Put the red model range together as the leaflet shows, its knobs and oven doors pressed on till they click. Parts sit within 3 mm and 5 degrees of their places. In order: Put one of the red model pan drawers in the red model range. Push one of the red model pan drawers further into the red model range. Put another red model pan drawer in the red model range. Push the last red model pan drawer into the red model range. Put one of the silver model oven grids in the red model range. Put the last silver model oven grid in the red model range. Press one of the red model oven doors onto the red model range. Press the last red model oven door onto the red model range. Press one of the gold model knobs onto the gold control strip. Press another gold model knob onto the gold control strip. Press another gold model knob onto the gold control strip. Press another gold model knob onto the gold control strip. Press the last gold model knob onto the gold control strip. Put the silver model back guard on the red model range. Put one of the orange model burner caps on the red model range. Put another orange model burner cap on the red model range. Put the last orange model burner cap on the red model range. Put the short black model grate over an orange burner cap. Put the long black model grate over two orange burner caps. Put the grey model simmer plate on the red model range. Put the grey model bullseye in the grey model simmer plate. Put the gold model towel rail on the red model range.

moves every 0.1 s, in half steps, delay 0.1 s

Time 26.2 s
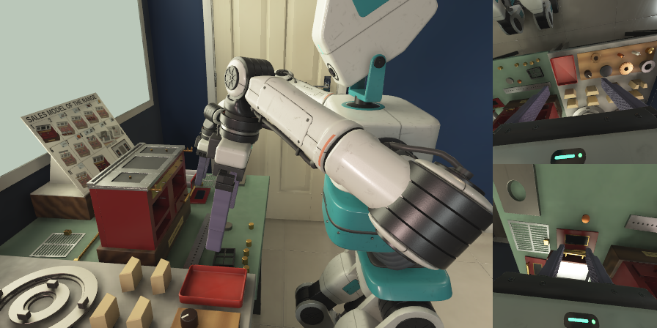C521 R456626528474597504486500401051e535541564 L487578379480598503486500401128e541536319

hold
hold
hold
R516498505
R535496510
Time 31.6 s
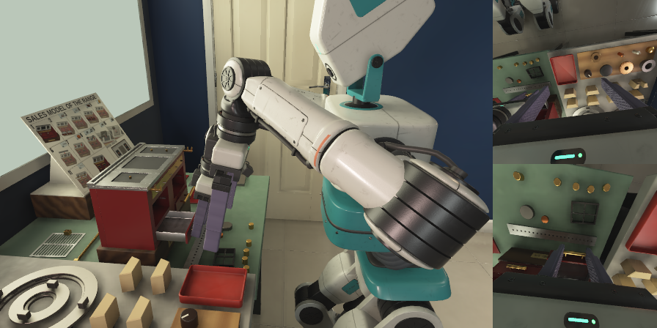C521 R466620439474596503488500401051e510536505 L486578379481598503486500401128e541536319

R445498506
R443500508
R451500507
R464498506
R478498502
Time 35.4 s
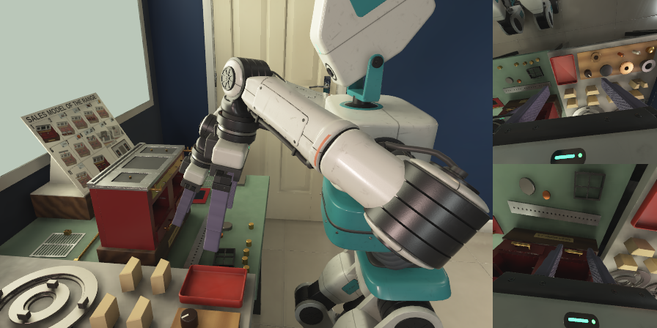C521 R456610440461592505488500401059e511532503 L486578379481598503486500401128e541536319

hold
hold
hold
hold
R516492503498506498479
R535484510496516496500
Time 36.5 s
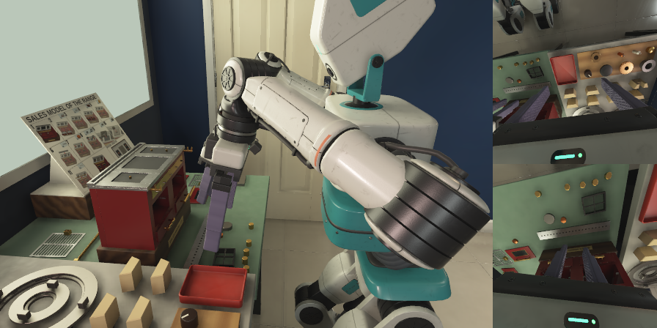C521 R472604457470595510454495411038e516523516 L486578379481598503486501401128e541536319

R532512622495546492500
R524518624497544492500
R515522625499544492500
R508524625498544494500e537510573
R502524622500542494500
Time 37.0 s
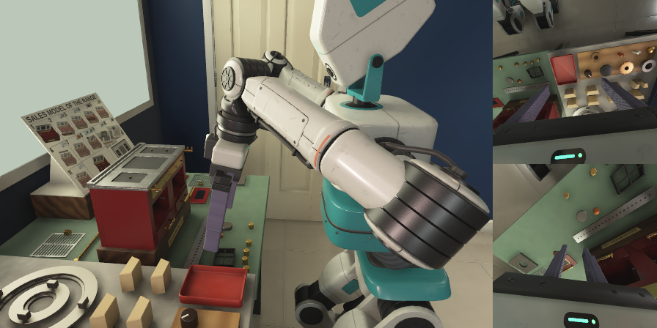C521 R479609490482597516421495439038e524523542 L486578379481598503486501401128e541536319

R496526620500540494500
R488530619502540496500
R478532617502542496500
R468534612504542496500
R455538607504540498500
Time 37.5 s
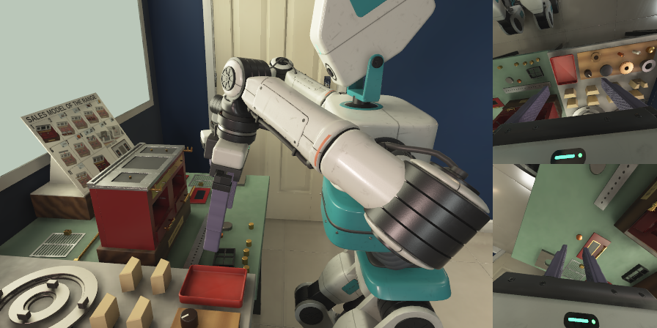C521 R475617523493598521403499475038e533530558 L486578379480598503486501401128e541536319

R441540598504538500500
R430540581506534500500e461548481
R424536563506528500500
R435528540504520500500
R455516517504512502500
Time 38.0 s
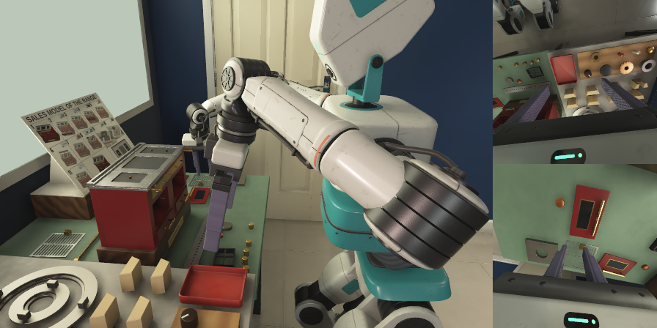C521 R458627546503597525400501507038e526541555 L486578379480598503486500401128e541536319

R476506504
hold
hold
R498500498
R498502498500500500500
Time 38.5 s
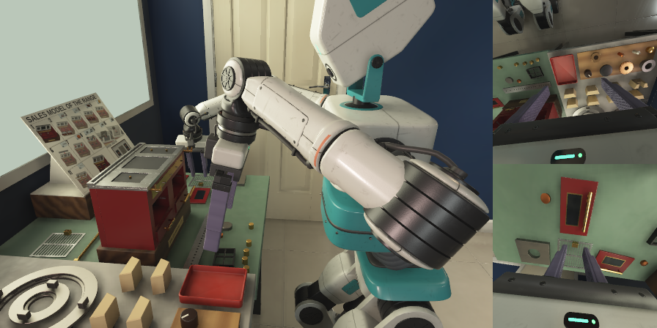C521 R454629548503597526401500510038e522544551 L486578379481598503486500401128e541536319

R500508502
R500518504
R499532508500502500500
R499540510
R499540512
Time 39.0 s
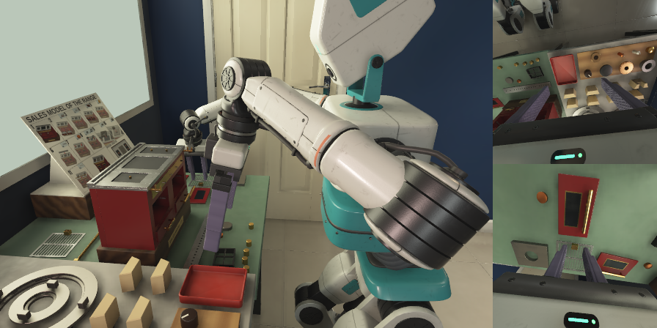C521 R454634549503597526401500511038e521547551 L486578379481598503486500401128e541536319

R501534510
R500522506
R500512504
hold
R500502500
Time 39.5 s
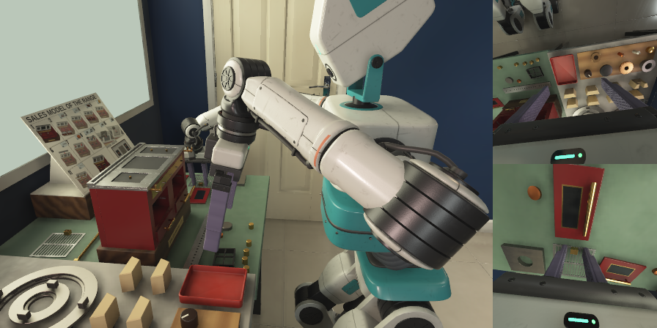C521 R454640551503597526401500511038e520551551 L486578379481598503486500401128e541536319

hold
hold
R500500500500500500462
hold
hold
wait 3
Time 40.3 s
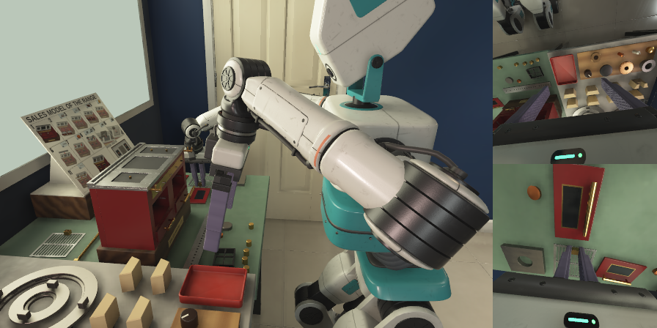C521 R454641551503597526401500511017e520551551 L486578379481598503486500401128e541536319

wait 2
R500490500
R500480500
R500462500
R508448497500498500500
R541450483498488500500
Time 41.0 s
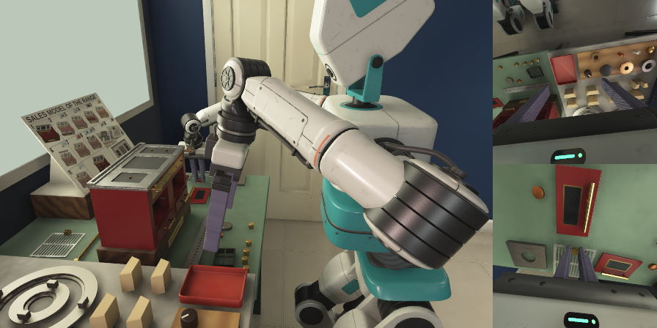C521 R454635551503597526401500511017e521549552 L486578379481598503486500401128e541536319

R578458467496478498500
R590462448494472498500
R585464428494470496500e546462531
R576466411496466496500e529464512
R569466402496464496500e516470501
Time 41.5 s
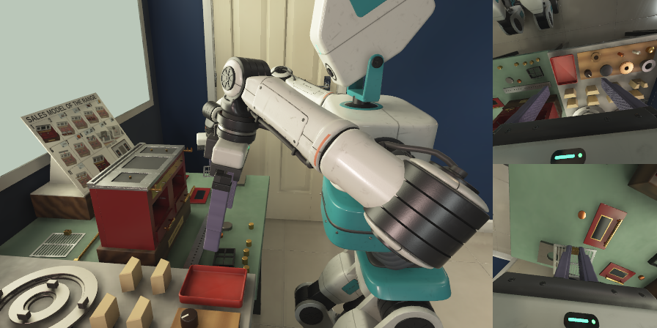C521 R474623537497597522401500487017e534538563 L486578379481598503486500401128e541536319

R559468396494464496500e501476490
R550470389496464498500e488474477
R542472385496464498500e475474462
R534472382496462498500e469474454
R528474382496462500500e464474443
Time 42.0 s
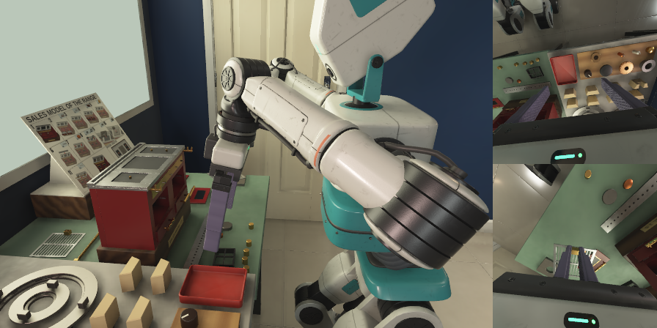C521 R488615507491598518411501454017e533530558 L486578379481598503486500401128e541536319

R524474381498462502500
R518474379498462502500
R512476379498460500500
R504478378498460502500
R498478378500460504500
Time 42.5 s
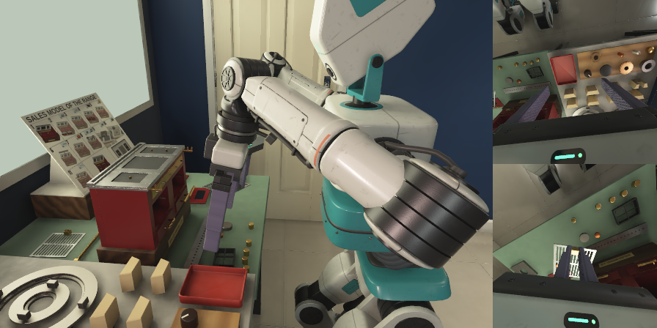C521 R493608474485598512434499425017e523524539 L486578379481598503486500401128e541535319

R490478379500456504500
R480478380500454504500
R457480391502450506500
R434482405503448508500e489510425
R426486443501462508500
